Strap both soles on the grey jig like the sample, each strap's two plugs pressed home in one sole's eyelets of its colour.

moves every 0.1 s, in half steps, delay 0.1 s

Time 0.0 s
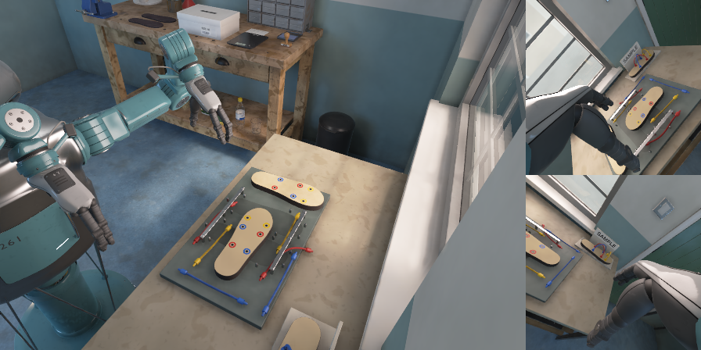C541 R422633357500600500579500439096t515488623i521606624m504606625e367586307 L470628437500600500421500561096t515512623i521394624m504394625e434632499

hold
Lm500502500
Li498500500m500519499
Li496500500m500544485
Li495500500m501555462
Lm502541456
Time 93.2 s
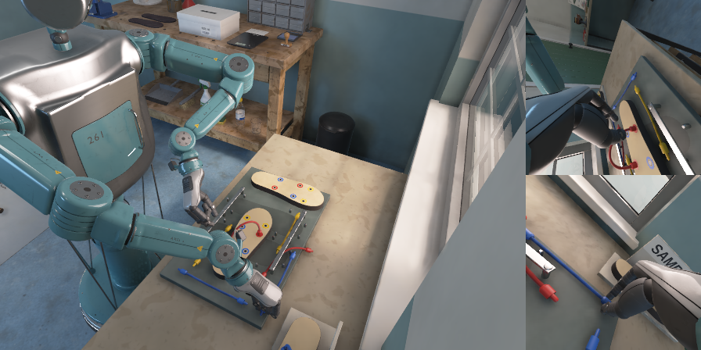C541 R510698350501600501589500455003t515531625i516555626m506544574e422619356 L473677403557582492516499599009t515470624i515436625m507456574e488611488

R500496498i501492497m500500497
R500486498t501512497m500500497
R500476500m500500497
R500466502m500500497
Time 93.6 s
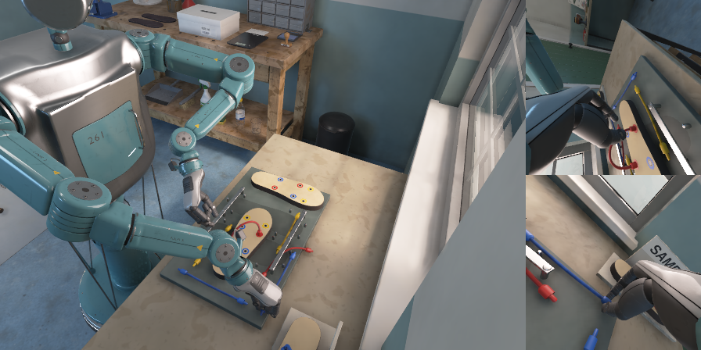C541 R510696350501600501589500455002t514533625i516555626m507544570e422617354 L473677403557582492516499599009t515470624i515436625m507456574e488611488

R502458502e500466486
R504444503m500500497e500456486
R505426507500498500500
R505418511500496502500
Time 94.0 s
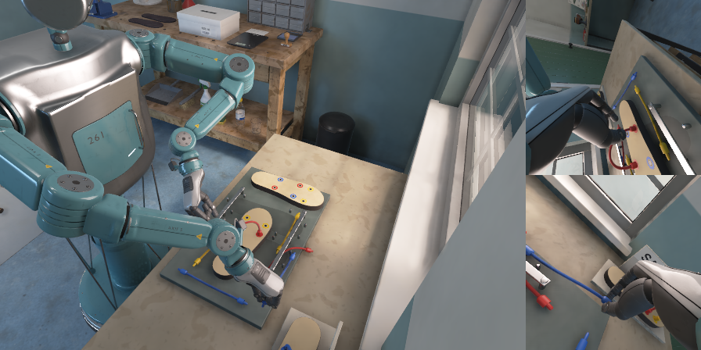C541 R511687350501600501589499455002t514533625i516555626m507544567e422611351 L473677403557582492516499599009t515470624i515436625m507456574e488611488

R505426511500496502500m500500497
R506440513
R508452515500498500500
R508444517500496500500m500501498e502466502
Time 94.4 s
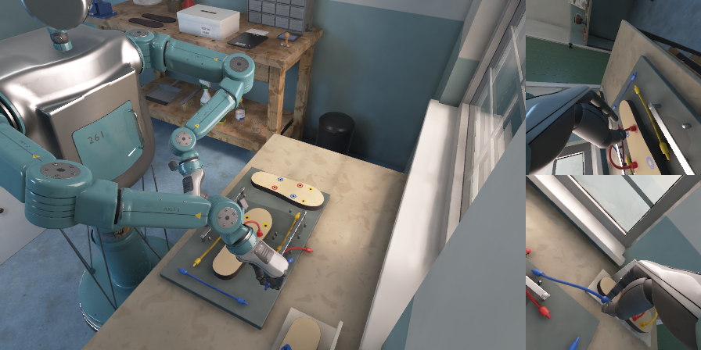C541 R512671353500600501590500457002t514533625i516555626m507544564e421601349 L473677403557582492516499599009t515470624i515436625m507456574e488611488

R508422515500494500500e500454500
R506404513500494500500e498446498
R505398511500494500500
R502400516500494500500
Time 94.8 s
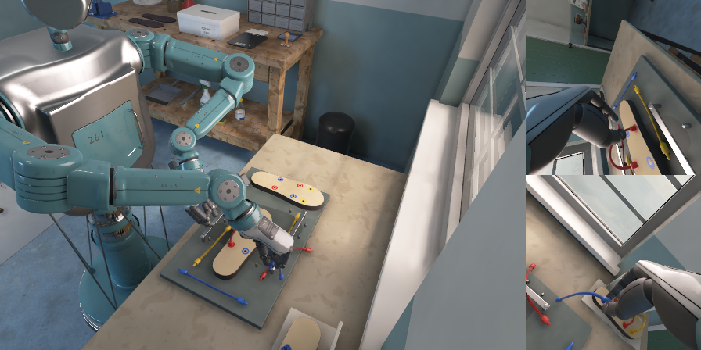C541 R513656356501600500592500461002t514533625i516556626m507545563e421594349 L473677403557582492516499599009t515470624i515436625m507456574e488611488

R499398520500494500500
R492400529500494502500
R487404538500494502500e489444507
R478416549500494500500
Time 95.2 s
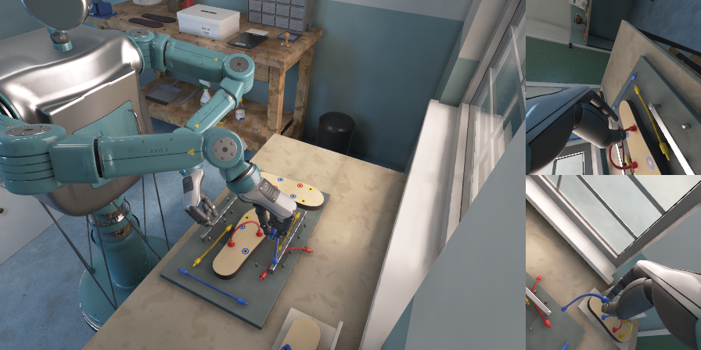C541 R512635361500600501594500465002t514533625i516556626m507545563e419584349 L473677403557582492516499599009t515470624i515436625m507456574e488611488

R471430558500494500500
R464450567500494502500
R459472576500494502500
R454490583500494500500
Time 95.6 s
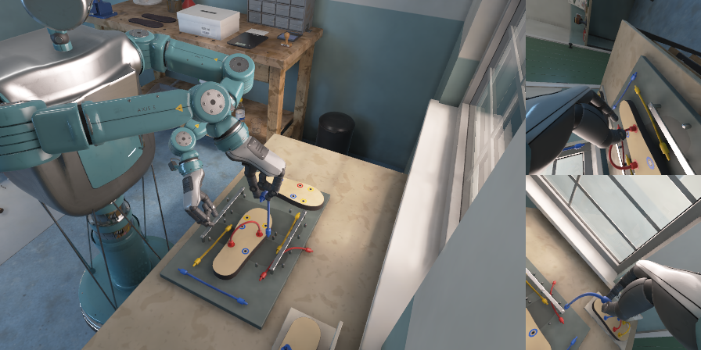C541 R505621376500600500595500469002t514533625i516556626m507545563e416572350 L473677403557582492516499599009t515470624i515436625m507456574e488611488

R452498585500494500500e491472507
R456504578500494500500e495476511
R462514567500494502500e502486512
R469538554500494502500e507502507 L505498505500504498500
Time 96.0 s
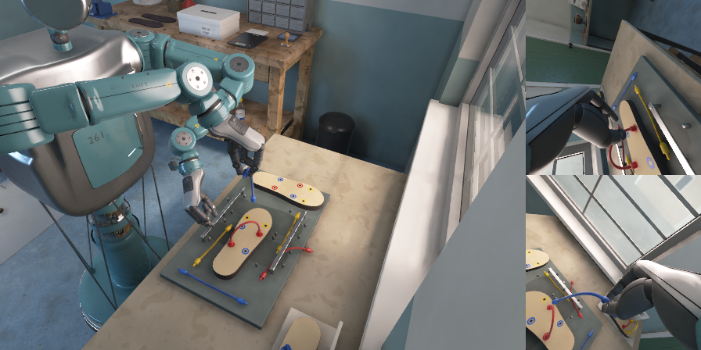C541 R496621390501600500596499473002t514533625i516556626m507545563e415568351 L473677403557582492516499599009t515470624i515436625m507456574e488611488

R474570546500494502500e512520502 L512492517499510496500
R481592537500494500500e518534502 L523484537497522492500
R487596526502494500500e521538503 L536476560494534487500
R494582515e516534502 L543476565494536485500
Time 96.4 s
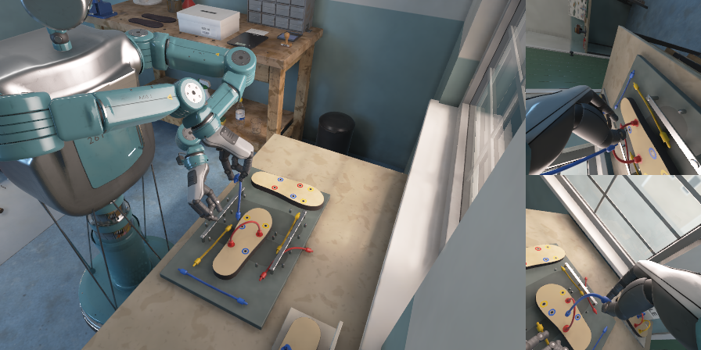C541 R491639399500600500597500478002t514533625i516556626m507545563e418573352 L478674410560578481530500595009t515470624i515436625m507456574e489606500

R495558509500496500500e512528500 L541488551495530489500
R496534502 L534502530495520493500
R498514500 L525510509498510496500
L514510498
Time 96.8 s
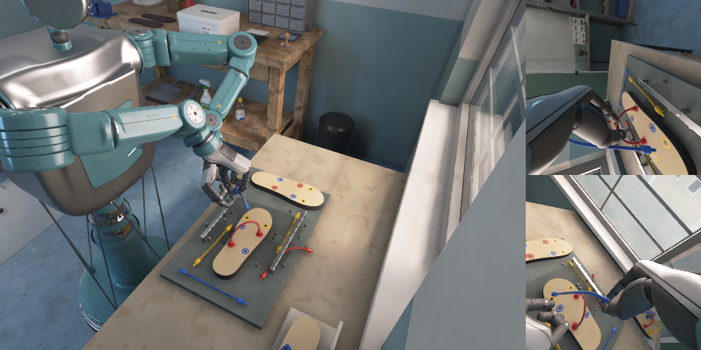C541 R490647401500600500598500479002t514533625i516556626m507545563e420578352 L485673417561573469545501589009t515470624i515436625m507456574e488604514

hold
R500500500
Rt503510497
hold
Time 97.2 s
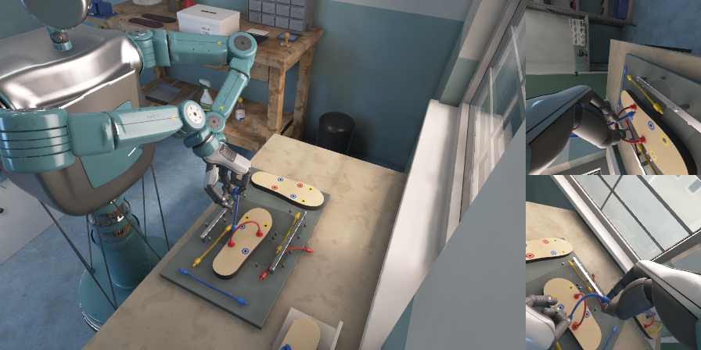C541 R490647401500600500598500479002t514533625i516556626m507545563e420578352 L485673416561573469545500589009t515470624i515436625m507456574e488604514

hold
hold
hold
hold
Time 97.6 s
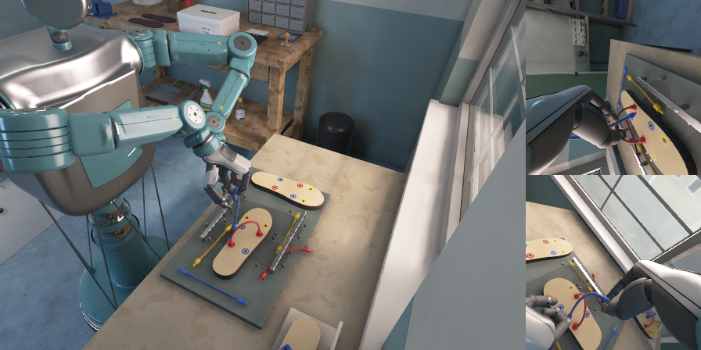C541 R490647401500600500598500479002t515533625i516555626m507545563e420578352 L485673416561573469545500589009t515470624i515436625m507456574e488604513

hold
hold
hold
hold
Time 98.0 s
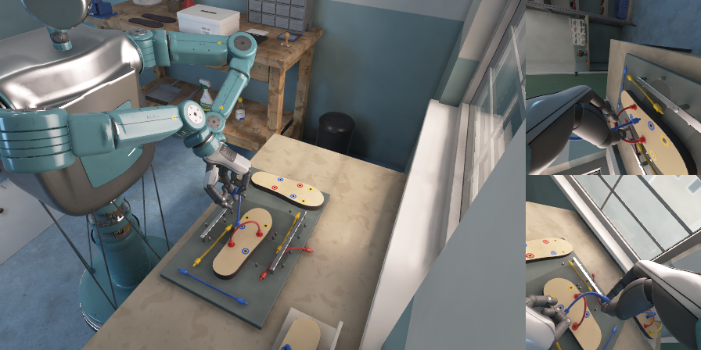C541 R490647401500600500598500479002t515533625i516556626m507545563e420578352 L485673416561573469545500589009t515470624i515436625m507456574e488604513

hold
hold
Rt501510497i502491497
hold
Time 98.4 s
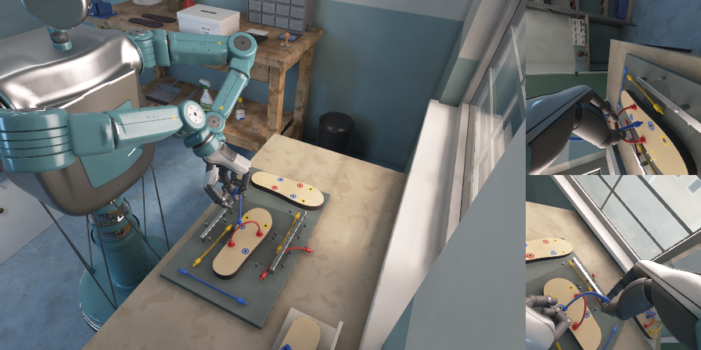C541 R490647401500600500598500479002t515533625i516555626m507545563e420578352 L485673416561573469545500589009t515470624i515436625m507456574e488604513

hold
hold
hold
hold
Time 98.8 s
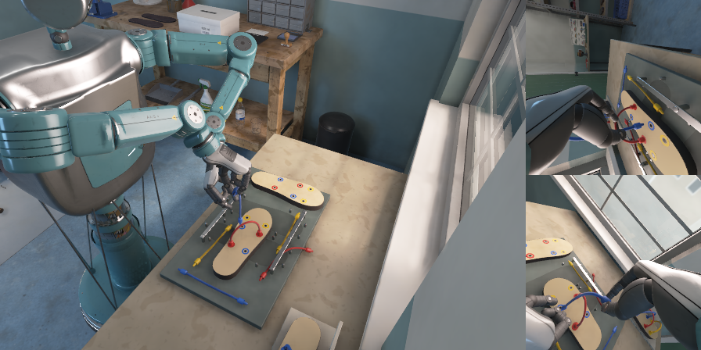C541 R490647401500600500598500479002t515533625i517556626m507545563e420578352 L485673416561573469545500589009t515470624i515436625m507456574e488604513

hold
hold
hold
hold
